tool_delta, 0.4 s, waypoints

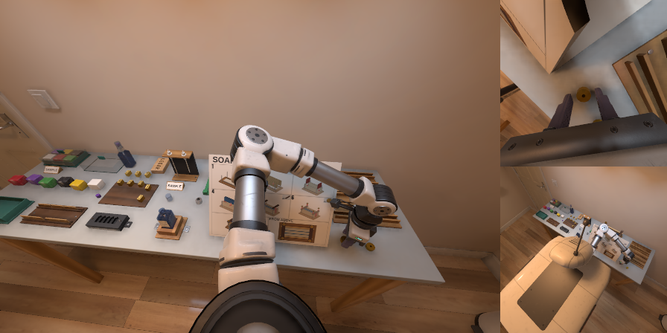R 335 601 276, -1 100 0, 45 0 89, 42. Base. Camera 1486, 0 68 73, 100 0 0

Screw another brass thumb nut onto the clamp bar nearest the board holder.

R500500510500500500460
